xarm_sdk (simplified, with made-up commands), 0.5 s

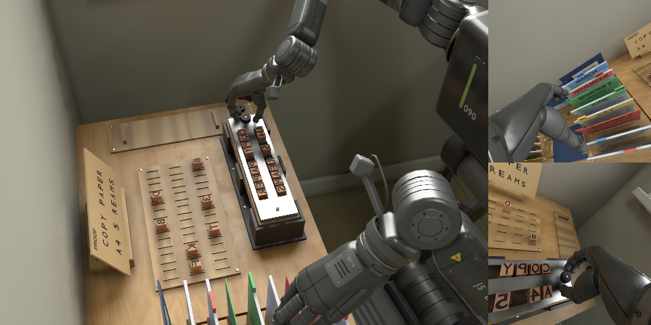R 407 -382 94, 1 0 -100, 75 -67 0, 31, tips 15 24 124, 24 69 126, 6 69 126, -10 40 66, -21 40 59. L 551 229 325, -1 0 -100, -100 0 1, 96, tips 15 12 123, 21 -106 124, 4 -106 125, -13 -107 122, -28 -104 102. Base. Camera 777 508 1015, -25 -61 -75, -93 37 1
right.set_servo_cartesian([407.5, -381.9, 94.2, 179.8, -0.2, 48.2])
right.set_gripper_position(270)
right.move_thumb(14.8, 23.8, 124.2)
right.move_index(23.5, 69.2, 125.6)
right.move_middle(6.3, 69.4, 125.6)
right.move_ring(-9.8, 40.5, 66.0)
right.move_little(-21.0, 39.6, 59.0)
left.set_servo_cartesian([551.1, 228.7, 324.6, 179.7, 0.0, -90.0])
left.set_gripper_position(850)
left.move_thumb(15.1, 12.0, 123.1)
left.move_index(21.1, -105.7, 124.2)
left.move_middle(4.0, -106.2, 125.3)
left.move_ring(-12.5, -106.9, 121.5)
left.move_little(-28.1, -104.4, 102.2)
base.move(0.0, 0.0, 0.0)

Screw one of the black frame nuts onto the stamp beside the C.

right.set_servo_cartesian([408.2, -380.4, 94.9, 179.8, -0.2, 48.2])
right.set_gripper_position(23)
right.move_thumb(16.7, 45.2, 119.8)
right.move_index(22.8, 55.7, 123.1)
right.move_middle(6.3, 56.1, 122.0)
right.move_ring(-9.8, 40.5, 65.0)
right.move_little(-21.0, 39.6, 58.0)
left.set_servo_cartesian([551.2, 228.9, 324.5, 179.7, -0.1, -90.0])
